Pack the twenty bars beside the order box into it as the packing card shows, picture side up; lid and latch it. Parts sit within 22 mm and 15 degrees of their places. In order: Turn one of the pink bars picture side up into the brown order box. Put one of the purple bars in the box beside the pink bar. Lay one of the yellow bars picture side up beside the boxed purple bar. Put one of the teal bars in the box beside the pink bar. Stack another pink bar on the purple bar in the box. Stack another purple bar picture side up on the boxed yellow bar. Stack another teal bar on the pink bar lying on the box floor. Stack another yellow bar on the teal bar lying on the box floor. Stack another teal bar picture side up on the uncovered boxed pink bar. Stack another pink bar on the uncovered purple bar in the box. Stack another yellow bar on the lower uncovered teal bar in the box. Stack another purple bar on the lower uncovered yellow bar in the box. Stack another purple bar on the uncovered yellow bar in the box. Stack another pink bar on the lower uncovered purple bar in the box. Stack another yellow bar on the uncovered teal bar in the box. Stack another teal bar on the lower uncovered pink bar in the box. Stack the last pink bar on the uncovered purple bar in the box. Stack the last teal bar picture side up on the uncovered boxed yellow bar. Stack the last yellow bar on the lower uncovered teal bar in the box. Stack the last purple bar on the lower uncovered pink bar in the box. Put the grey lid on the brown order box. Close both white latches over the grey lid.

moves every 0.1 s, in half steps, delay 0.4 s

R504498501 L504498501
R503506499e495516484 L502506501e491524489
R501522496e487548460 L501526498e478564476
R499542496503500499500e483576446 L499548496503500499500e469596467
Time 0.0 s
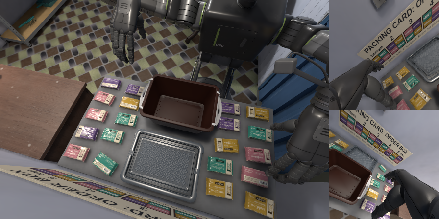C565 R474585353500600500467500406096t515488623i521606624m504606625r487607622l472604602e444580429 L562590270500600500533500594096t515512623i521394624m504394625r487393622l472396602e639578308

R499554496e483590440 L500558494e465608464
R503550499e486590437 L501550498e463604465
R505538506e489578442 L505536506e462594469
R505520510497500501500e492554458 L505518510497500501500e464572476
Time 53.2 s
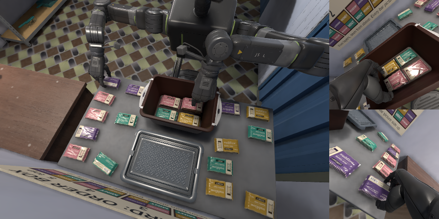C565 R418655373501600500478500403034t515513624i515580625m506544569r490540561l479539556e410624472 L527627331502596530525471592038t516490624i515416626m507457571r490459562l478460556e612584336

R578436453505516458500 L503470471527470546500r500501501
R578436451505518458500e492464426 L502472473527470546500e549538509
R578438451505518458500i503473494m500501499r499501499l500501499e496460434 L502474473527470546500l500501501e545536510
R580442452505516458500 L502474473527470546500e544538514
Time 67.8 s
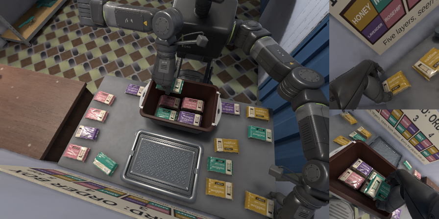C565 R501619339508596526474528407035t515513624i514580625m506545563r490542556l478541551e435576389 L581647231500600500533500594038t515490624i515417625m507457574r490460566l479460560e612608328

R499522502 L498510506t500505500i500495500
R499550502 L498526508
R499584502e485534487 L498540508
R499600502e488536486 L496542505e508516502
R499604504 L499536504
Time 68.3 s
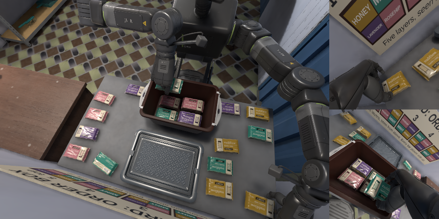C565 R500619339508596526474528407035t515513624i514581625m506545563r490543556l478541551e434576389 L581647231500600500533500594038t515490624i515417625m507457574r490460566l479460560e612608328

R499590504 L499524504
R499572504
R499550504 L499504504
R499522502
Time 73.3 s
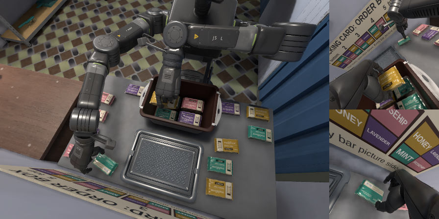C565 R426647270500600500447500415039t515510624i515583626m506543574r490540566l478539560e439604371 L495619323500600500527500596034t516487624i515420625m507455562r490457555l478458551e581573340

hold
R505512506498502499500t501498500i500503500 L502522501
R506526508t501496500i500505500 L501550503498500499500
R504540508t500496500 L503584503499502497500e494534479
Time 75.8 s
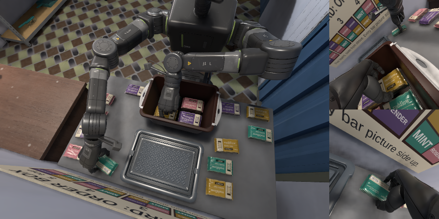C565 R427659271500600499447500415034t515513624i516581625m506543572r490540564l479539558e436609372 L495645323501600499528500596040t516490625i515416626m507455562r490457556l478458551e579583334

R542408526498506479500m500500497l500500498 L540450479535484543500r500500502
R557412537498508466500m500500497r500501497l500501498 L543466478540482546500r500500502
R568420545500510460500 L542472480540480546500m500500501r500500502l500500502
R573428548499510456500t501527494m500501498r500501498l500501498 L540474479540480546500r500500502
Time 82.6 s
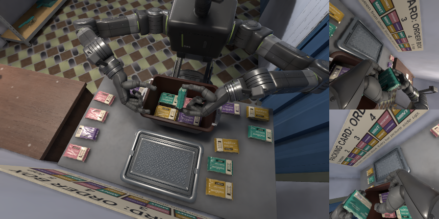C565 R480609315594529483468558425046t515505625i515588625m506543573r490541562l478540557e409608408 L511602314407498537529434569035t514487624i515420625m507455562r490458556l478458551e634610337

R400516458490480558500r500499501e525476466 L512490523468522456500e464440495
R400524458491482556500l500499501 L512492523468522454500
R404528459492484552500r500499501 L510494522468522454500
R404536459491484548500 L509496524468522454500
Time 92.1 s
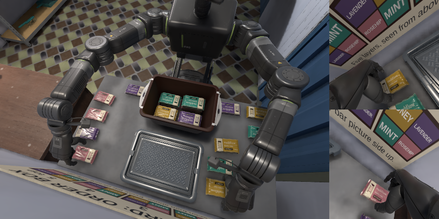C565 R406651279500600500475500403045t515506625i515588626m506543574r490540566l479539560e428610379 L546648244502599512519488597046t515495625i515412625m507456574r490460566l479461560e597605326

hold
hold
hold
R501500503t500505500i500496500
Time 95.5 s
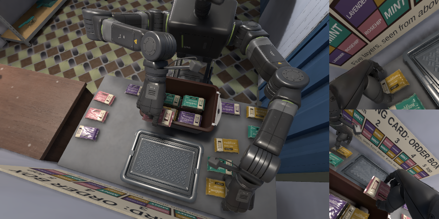C565 R493614305499600499473499404035t514514624i514580625m506545562r490542556l478542551e440581380 L547648244502599512519488597046t515495625i515412625m507456574r490460566l479461560e597605326

R558518523
R529510514
hold
hold
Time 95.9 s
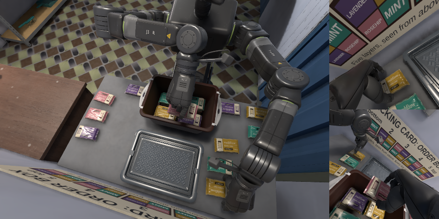C565 R514616311499600500473499404035t514514624i514580625m506545562r490542556l478542551e452577375 L547648244502599512519488597046t515495625i515412625m507456574r490460566l479461560e597605326

hold
R499496502
R499500502 L499500504
R501518503 L498512506
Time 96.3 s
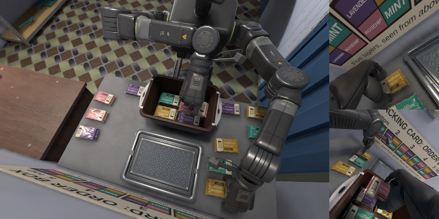C565 R522619314500600500473500404035t514514624i514580625m506545562r490542556l478542551e457577373 L547648244502599512519488597046t515495625i515412625m507456574r490460566l479461560e597605326

R501540504 L498526508
R501566503 L500536506
R499584502500498500500 L499538504
R499586504e488538484 L501536503
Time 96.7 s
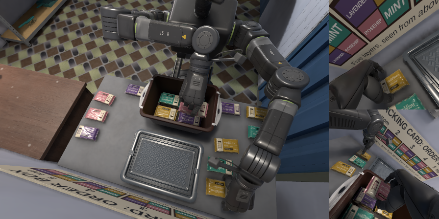C565 R522619314500600500473500404035t514514624i514580625m506545562r490542556l478542551e457577373 L547649244502599512519488597046t515495625i515412625m507456574r490460566l479461560e597605326

R499576504e494532486 L499528504
R499552504e497524489 L499512504
R499538504e499520491
R499518502t500527495r500501500
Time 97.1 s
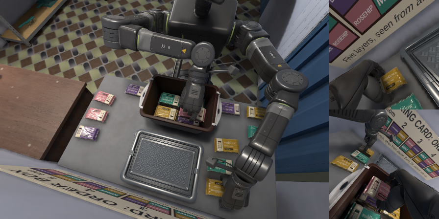C565 R523634314500600500473500404035t514514624i514580625m506545562r490542556l478542551e456583370 L547657245502599512519488597046t515495625i515412625m507456574r490460566l479461560e599608326

R499506502
hold
hold
L499498504
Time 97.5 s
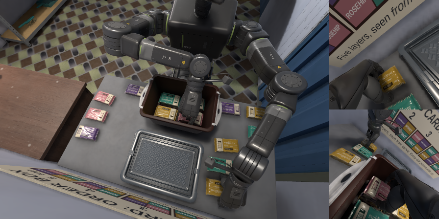C565 R523645314500600500473500404035t514514624i514580625m506545562r490542556l478542551e455587368 L547660245502599512519488597046t515495625i515412625m507456574r490460566l479461560e600610325

hold
R496496501
Rt503528495
Li501500500
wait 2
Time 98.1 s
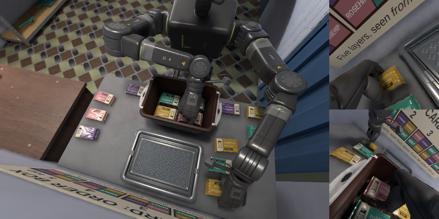C565 R523645314500600500473500404035t512513624i514580625m506545562r490543556l478542551e455588368 L547660245502599512519488597046t515495625i515412625m507456574r490460566l479461560e600610325

R497496503t502514498i502486498 Lt500495500i500505500
Rt499500500i500499500 L499500502t500490500i500511500
R499494502t500499500i500501500 Lt500489500i500512500
R499490502t500499500i500501500 L501502504t500496500i500505500
R499474502t500499500i500502500 Li501505500
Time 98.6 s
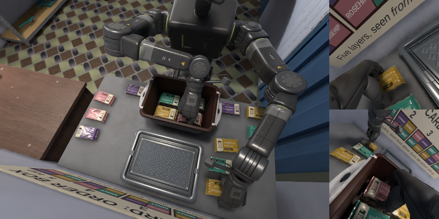C565 R522645314500600500473500404035t513513624i514580625m506545562r490543556l478542551e455588368 L547660245502599512519488597046t515495625i515412625m507456574r490460566l479461560e600610325

R499452504t500498500i500502500 L501498504t501487498i501515498m500500498r500500497l500500498
R497424503t501497500m500499503r500498502l500499502 L499480504t502477497i502525496m500500497
R489404501t501499500m500498507r500498504l500499503e500462521 L499454504t502475496i503526495m500500497r500500497l501500497
R463406499t502500500m500498507r500498507l501498506e478464531 L495420509t502473495i503528494m500500497r500500497
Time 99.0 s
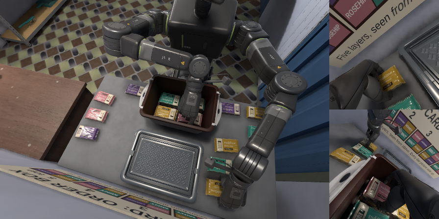C565 R522644314500600500473500404038t513511624i515582625m506545562r490543556l478542551e455588368 L547660245502599512519488597037t515489625i515418626m507456574r490460566l479461560e600610325

R434424498503498499500m500499507l500499504 L490402520t502472495m500500497r500500497l501499497
R405456495t501501500i500499500m500500505l500500502 L479402540m500500497r500500497
R392482491504496499500r500500502l500500502 L472416556503502499500m500500497r500500497l500500498e505452512
R386498489504496499500r500500502e423526538 L467432571m500500497r500499497l500500498
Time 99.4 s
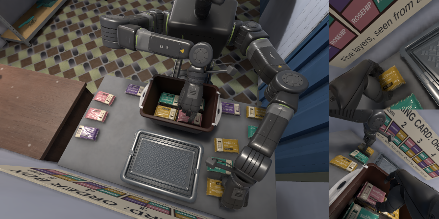C565 R521631314500600500473500404040t513509624i514584625m506544566r490541558l478541552e455582371 L547657245502599512519488597035t515488624i515420625m507456571r490460563l479461557e599609325

R385498491504496499500r500500502e428524542 L461444582503502499500
R387496493503498499500m500500501l501500501 L458454592503504499500m500500497r500499498l500499498
R387498491504498499500 L458462594
R386498489504498499500 L456464591504504501500
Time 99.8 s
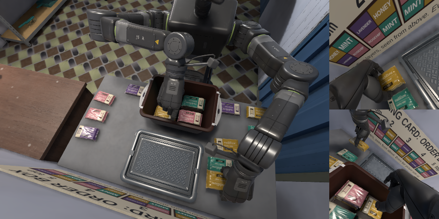C565 R502621312501600503475503403039t515510624i515583625m506543573r490541564l478540557e443581378 L542637253503599512520487597035t515488625i515421625m507456567r490460560l479460554e600600327

R386500489504496501500l500499501 L454462590m500499499r500499499l500499499
R389498492502496501500e462522534 L456462591504502499500
R389498492504498499500e469518530 L456462591504504499500
R389498492504498499500e475516526 L456462591t501473495r499499499
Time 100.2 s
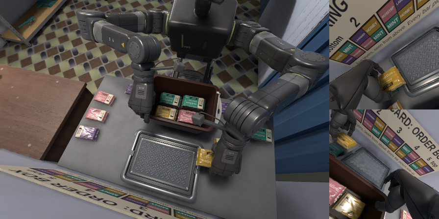C565 R479621310502600506477506403038t515510624i515583625m506543574r490541566l479540559e430586386 L534629271503599513521486597034t515488625i515421625m507456564r490459557l479460552e604592330

R388500490 L458464592503504499500
R390506490502496501500 L458464592503504499500e472464514
R392516491502496501500 L456468591
R396528492502498501500 L456472591504502499500
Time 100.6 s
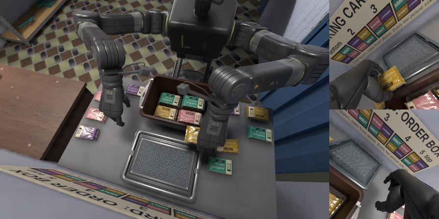C565 R456621308502600509479509403038t515510624i515583625m506543574r490541566l478539559e421591393 L525622289504599515524484596035t515488625i515421625m507455563r490458556l478459551e603587332

R400540491502500501500 L458482592
R406552491502500501500 L457492595
R412562493 L457500595502502501500
R420570495e491532501 L458510594e458484512
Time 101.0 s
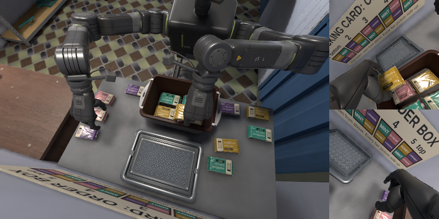C565 R433624306502599511482511402038t515510624i515583625m506543574r490541566l478539559e417595397 L516615307505599516525483595035t514488624i515421625m507455563r490458556l478459551e598580335

R426572495e494530498 L462518587e458484514
R443562494 L469522570
R459546497 L480518550
R482522498 L492510527
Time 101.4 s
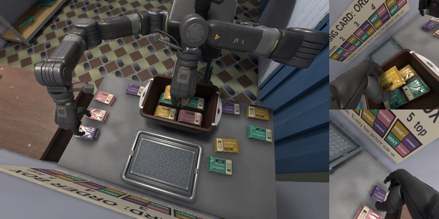C565 R414636304502599512482512402038t515510624i515583625m506543574r490541566l478539559e415602398 L507614326505598518526481595035t514488624i515421625m507455563r490458556l478459551e591576337

R496506501
hold
hold
hold
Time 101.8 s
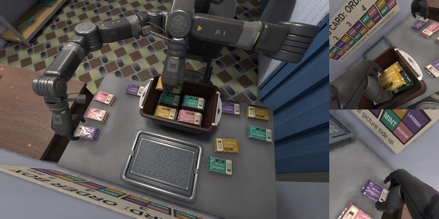C565 R402648303502599512482512402038t515510624i515583625m506543574r490541566l478539559e413608398 L500619339505598518527481595035t514488624i515421625m507455563r490458556l478459551e584573339

hold
hold
R506496502500498500500
hold
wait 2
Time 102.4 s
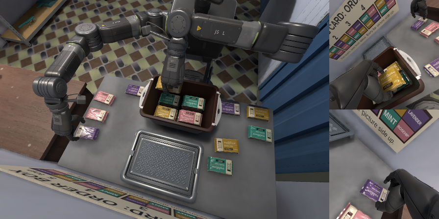C565 R402648303502599512482512402038t515510624i515583625m506543574r490541566l478539559e413608398 L500619340505598518527481594035t514488624i515421625m507455563r490458556l478459551e583573339

R506510502t500495500i500505500 L502516501499500502500
R508524502 L503540499501500504500
R508538502 L503568499501498504500
R506540502 L503584499501498504500e500534479
R504538501500498500500 L504586501
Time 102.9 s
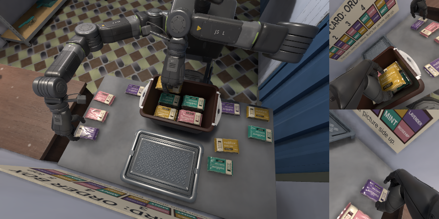C565 R402648303502599512483512402038t515510624i515583625m506543574r490541566l478539559e413609398 L500619340505598518527481594035t514488624i515421625m507455563r490458556l478459551e583573339

R502526501 L504574501
R501512503 L504554501
L501538503500500500500
L501518503
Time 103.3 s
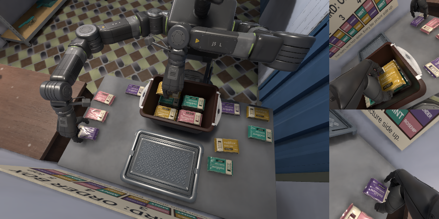C565 R403655303502599512483512402045t515505624i514588625m506543574r490541566l478539559e412612399 L500632339502598519526481595035t514488624i515421625m507455563r490458556l478459551e584579336

R504496501
hold
hold
R502498501t500505500i500494500 Lt501486498i501514498
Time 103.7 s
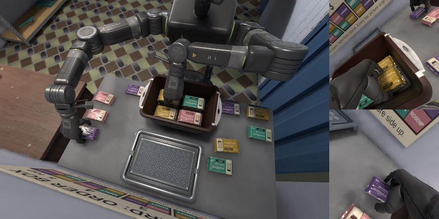C565 R403659303502599512484512402045t515505624i514588625m506543574r490541566l478539559e412613399 L500644339502598519526481595035t514488624i515421625m507455563r490458556l478459551e583584333

R502500501t500511500i500489500 Lt500499500i500501500
Rt500512500i500488500 L502496501t500501500i500499500
R503500503t501504500i501499500 L502490501t500501500i500499500
Rt501507499i502491499m500500499r500500499l501500499 L502470501t500502500i500498500
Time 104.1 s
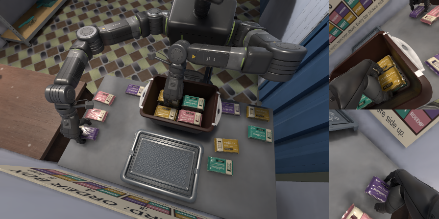C565 R403659303502599512484512402046t515505624i514588625m506543574r490541566l478539559e412613399 L500645339502598519526481595035t514488624i515421625m507455563r490458556l478459551e583585333

R501496503t502517498i503481497m500500497r500500497l501500497 L504448501i500498500m500500501r500500501
R502472501t502525496i503473495 L513418500t500501500m500501505r500502503l501502503e515464517
R506442502500498500500i502475495m500500497r500500497l501500497 L528398498500498500500t501499500m500502507r500502506l501502505e528454524
R523418505498484499500t502528495i502473494m500500497r500500497 L558404495498498499500m500501507r500501504l500501504
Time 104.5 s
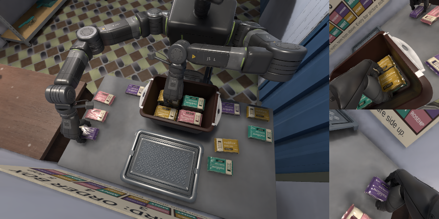C565 R403660303502599512484512402036t514511625i514581625m506543574r490541566l478539559e412614399 L500645339502598519526481595038t514490624i514419625m507455563r490458556l478459551e583584333

R543418511496464499500m500500497l500500498 L588430492498496499500m500500506r500500502l500500502
R565424512494444498500m500500497r500500497l500500498e503480499 L609450486496496499500r500500502l500500502
R581434517495430496500e504482499 L618460485496496499500
R590438520495420496500m500500497r500501497l500501498 L620468486497496497500m500500501r500500502
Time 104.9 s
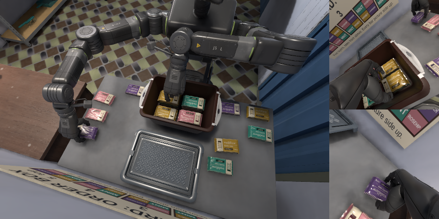C565 R403655303502599512484512402035t515512624i516579625m506543571r490540563l479539556e412612399 L502630339502598519526481595039t514491624i514417625m507456567r490460559l479460554e586578336

R592438521493418496500 L620470486499496497500r500500502l501500502
R592440521493416496500m500500497 L618478485498496499500r500500502
R592442521495416496500m500501498r499501498l500501499 L620490486496494499500r500500502e607532534
R595446520496416499500 L616516486l500500501e602542537
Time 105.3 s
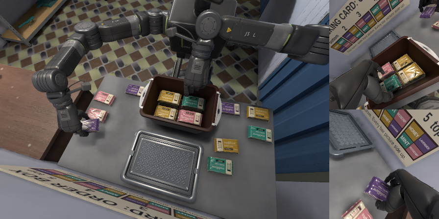C565 R415641305500600509518509402035t515512624i515579625m506543568r490540559l479539554e413607400 L522619336502599517523483596039t515490624i514417625m507456573r490460563l478461557e606575339

R592450521496418499500 L607544488499496497500r500500501
R592458521496416501500m500501499r500502499l500501499e545480449 L590574489
R588468520495418503500e548480448 L569592493
R586474519496418507500e554482448 L554602496498500499500
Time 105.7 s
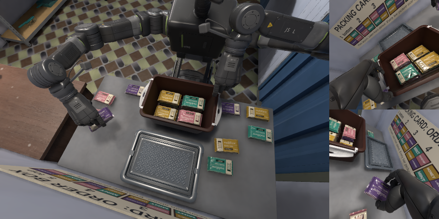C565 R433629309498600504570504428035t515512624i515579625m506544564r490541557l479540552e416606395 L546615333502599515520485597038t515490624i514417625m507457574r490460565l479461559e628580344

R588480522495416509500e557484447 L545606496
R588484522495418509500e559484452 L534588498
R585492523494418511500e558480457 L525568500
R583494522492418512500e556470468 L513534500
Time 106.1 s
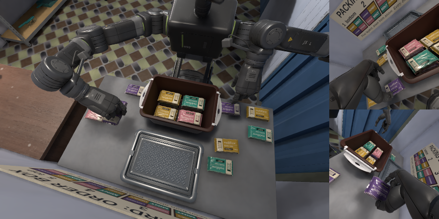C565 R451621312496600499598504478035t515512624i515579625m506545563r490543556l478542551e424602385 L565628330502599514518486597038t515490624i514417625m507457574r490460566l478461559e646593351

R581502522494418513500e559462473
R581500522494420513500e562452478
R577500520494422513500e560454481
R567498519494430511500e556460490
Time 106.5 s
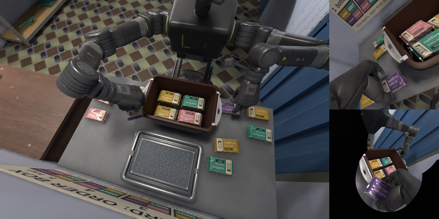C565 R469618316492599491593511536035t515512624i515579625m506545563r490543556l478542551e435598376 L572647329502599513518486597038t515490624i514417625m507457574r490460566l478461559e654604356

R558498516495442509500e550462495 L499498504
R542498513496456505500e538468499
R529498509497470503500
R513498506499484502500
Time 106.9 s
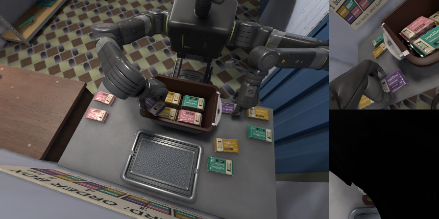C565 R485619319491598481558521579035t515512624i515579625m506545563r490543556l478542551e446589371 L573649329502599514518486597038t515490624i514417625m507457574r490460566l478461559e655605356

hold
hold
hold
hold
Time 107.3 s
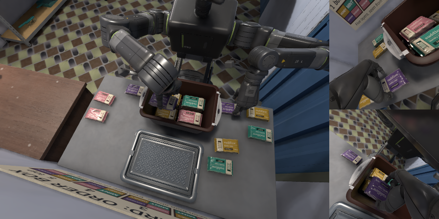C565 R495619322493597476528525593035t515512624i515579625m506545563r490543556l478542551e454583371 L573649329502599514518486597038t515490624i514417625m507457574r490460566l478461559e655606356

hold
R495498503 L497498501
hold
R497498503498500499500
R499496504
L499496504
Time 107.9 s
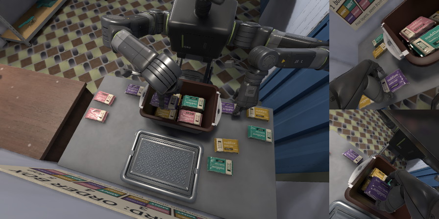C565 R495619322493597476525525593035t515512624i515579625m506545563r490543556l478542551e455583370 L573649329502599514518486597038t515490624i514417625m507457574r490460566l478461559e655606356

hold
R499508504 L497504503t500505500i501495500
R499528504 L494518505
R497554503 L494532505
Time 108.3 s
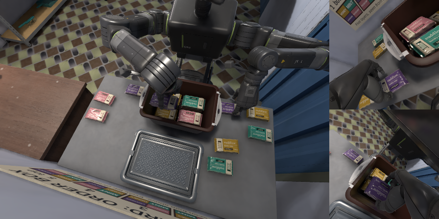C565 R495619322493597475525526593035t515512624i515579625m506545563r490543556l478542551e454583371 L573649329502599514518486597038t515490624i514417625m507457574r490460566l478461559e655605356

R497576503e477532495 L497538503i500499500
R497586503e478534497 L499538504
R499578504e483536493 L499530504
R499564504e487528496 L499520504
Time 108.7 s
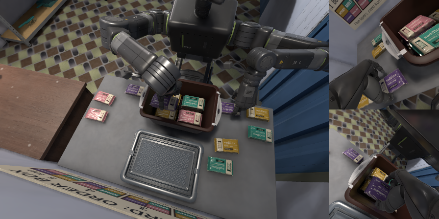C565 R495623322493597475525526593035t515512624i515579625m506545563r490543556l478542551e453584370 L572651330502599514518486597045t515494625i515412625m507457574r490460566l478461559e655606356

R499548504 L499510502
R499528502
R499510502
Li500499500
